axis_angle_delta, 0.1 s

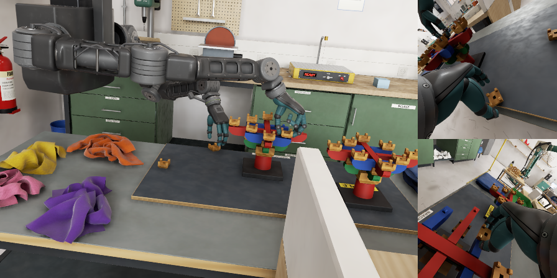R 743 57 187, -2 3 -100, 98 21 -1, 32, tips 15 21 124, 23 68 126, 6 67 125, -10 43 56. L 462 224 58, 1 0 -100, -73 68 0, 70, tips 15 -4 125, 24 -89 126, 7 -89 125, -10 -40 66. Base. Camera 783 -1106 549, -24 91 -34, 96 28 7

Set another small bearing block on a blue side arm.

right position: -0.1 0.0 -0.1; rotation: 0.29 0.96 0.01 0.1; gripper: 1.7; thumb: 0.1 0.8 -0.1; index: 0.0 -0.5 -0.1; middle: 0.0 -0.4 -0.1; ring: 0.0 0.0 0.0
left position: 0.0 -0.1 -0.3; gripper: 6.2; thumb: 0.0 -0.7 0.0; index: -0.1 0.7 0.0; middle: 0.0 0.7 0.0; ring: 0.0 0.0 -0.1
base: 0.0 0.0 0.0
